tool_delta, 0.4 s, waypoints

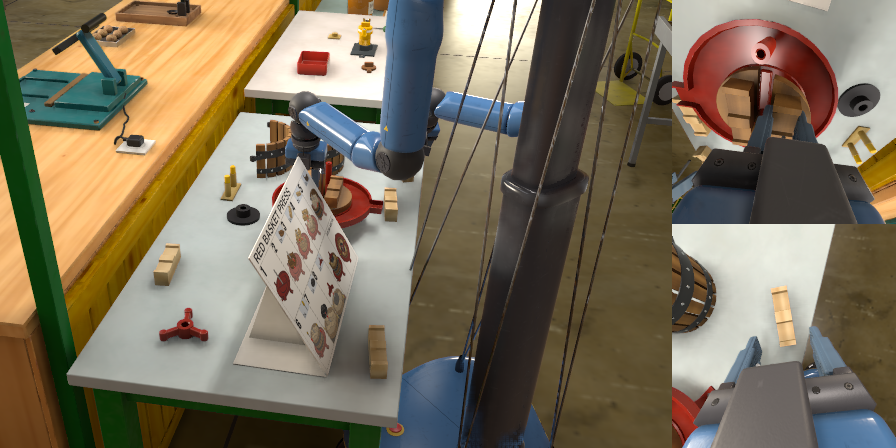R 236 896 1858, -13 84 53, 97 0 24, 70. L -46 884 1603, 2 99 13, -99 0 15, 31. Base. Camera 1761, 2 53 85, 100 -3 0

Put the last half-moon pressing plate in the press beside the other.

R490500533 L500498512500499500469 B500500500
